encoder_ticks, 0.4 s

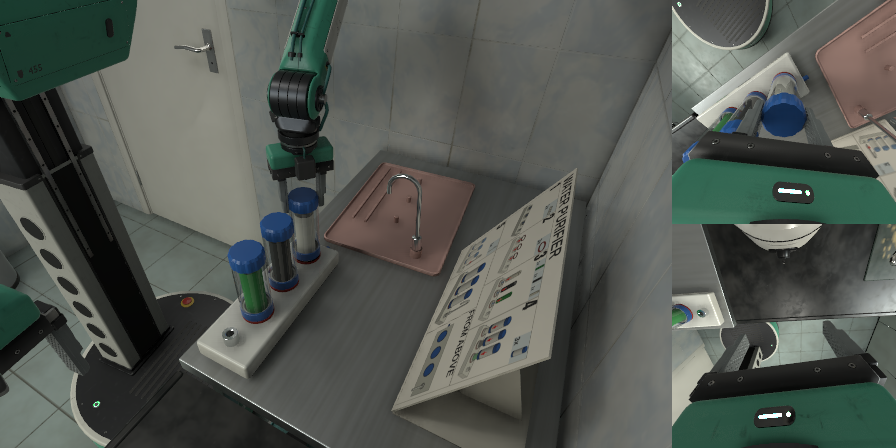R joints 32 74 -41 115 -106 89 -145, 465 -433 1065, 0 0 -100, 0 -100 0, 110. L joints 95 19 -128 104 86 -53 -144, 500 70 979, -1 0 -100, 76 65 -1, 58. Torso joints 829. Base. Camera 798 -483 1429, -30 72 -63, 93 38 -1
2408,2885,1581,3359,840,3056,401,110,3128,2264,590,3233,3021,1442,407,58,829,0,0,2048

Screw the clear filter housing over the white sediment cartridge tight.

2408,2884,1581,3358,840,3055,401,110,3127,2263,591,3228,3024,1440,392,72,829,0,0,2048
